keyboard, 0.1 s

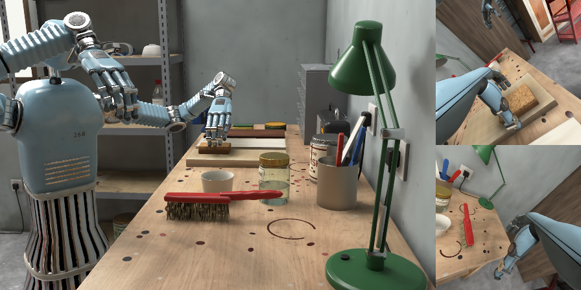R -236 154 978, 0 100 0, 61 0 -80, 108, tips 16 23 126, 25 155 127, 7 155 127, -11 156 122, -28 156 103. L -18 343 1471, 0 100 0, 16 0 99, 101, tips 16 -29 127, 25 -147 127, 6 -147 127, -11 -147 122, -27 -150 107. Camera 1300, -1 24 97, 100 2 0

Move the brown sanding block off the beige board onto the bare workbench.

L> f7 x9 thumb 0 -4 -2 index 0 3 -1 middle 0 3 0 ring 0 3 0 little 0 1 0
